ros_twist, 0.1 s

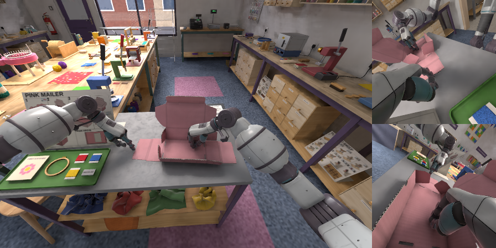R 673 -50 22, 2 10 -99, 31 95 10, 0, tips 20 56 151, 30 64 155, 7 61 153. L 682 359 19, 1 8 -100, 5 99 8, 0, tips 44 -95 117, 40 -136 149, 7 -50 81. Base. Head 0 42. Camera 192 0 604, 75 0 -67, 0 -100 0

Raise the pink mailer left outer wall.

right_twist: {linear: {x: 0.000, y: 0.000, z: 0.000}, angular: {x: 0.00, y: 0.00, z: 0.00}}
right_gripper: {position: 0.001}
right_thumb: {thumb_x: 0.000, thumb_y: 0.000, thumb_z: 0.000}
right_index: {index_x: 0.000, index_y: 0.000, index_z: 0.000}
right_middle: {middle_x: 0.000, middle_y: 0.000, middle_z: 0.000}
left_twist: {linear: {x: 0.000, y: 0.000, z: 0.000}, angular: {x: 0.00, y: 0.00, z: 0.00}}
left_gripper: {position: 0.000}
left_thumb: {thumb_x: 0.000, thumb_y: 0.000, thumb_z: 0.000}
left_index: {index_x: 0.000, index_y: 0.000, index_z: 0.000}
left_middle: {middle_x: 0.000, middle_y: 0.000, middle_z: 0.000}
cmd_vel: {linear: {x: 0.000, y: 0.000}, angular: {z: 0.00}}
head: {pan: 0.00, tilt: 0.00}
